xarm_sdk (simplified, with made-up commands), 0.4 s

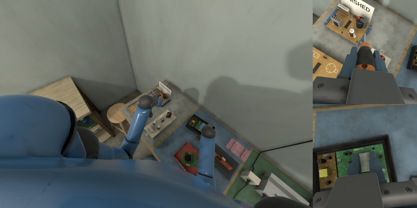R 512 -258 846, 57 -23 -79, -39 -92 -1, 21. L 525 137 1027, 67 -12 -73, -17 -99 0, 33. Base. Camera 99 21 1622, 54 17 -83, 30 -95 0
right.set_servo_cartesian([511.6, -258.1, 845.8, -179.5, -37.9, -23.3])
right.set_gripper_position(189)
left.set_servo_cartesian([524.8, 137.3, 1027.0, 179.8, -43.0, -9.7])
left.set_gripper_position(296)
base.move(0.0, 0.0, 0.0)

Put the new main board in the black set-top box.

right.set_servo_cartesian([511.5, -258.7, 840.4, -179.5, -37.9, -23.2])
right.set_gripper_position(137)
left.set_servo_cartesian([524.6, 137.4, 1027.3, 179.8, -43.1, -9.7])
left.set_gripper_position(208)
